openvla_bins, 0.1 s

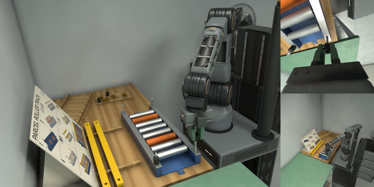R 195 144 844, 7 91 41, 97 -16 17, 19. Base. Camera 616, -8 -91 -42

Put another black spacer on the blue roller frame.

128 131 129 128 128 128 1 128 128 128
